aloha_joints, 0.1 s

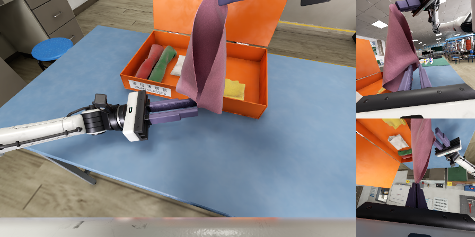R joints 131 64 -96 136 -95 45 -135, 435 -75 366, 66 61 -44, -68 73 0, 2. L joints 55 47 -88 103 13 38 -135, 404 -36 136, 5 -99 16, -100 -5 0, 20. Torso joints 302. Base. Head 0 55. Camera 142 0 460, 57 0 -82, 0 -100 0
[0.951, 0.824, -1.539, 1.797, 0.228, 0.657, -2.352, 0.16, 2.288, 1.121, -1.679, 2.377, -1.660, 0.791, -2.357, 0.01, 0.302, 0.000, 0.000, 0.000, -0.001, 0.959]

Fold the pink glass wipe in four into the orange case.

[0.939, 0.828, -1.532, 1.807, 0.232, 0.645, -2.364, 0.13, 2.288, 1.122, -1.679, 2.377, -1.659, 0.791, -2.359, 0.00, 0.302, 0.000, 0.000, 0.000, 0.000, 0.959]
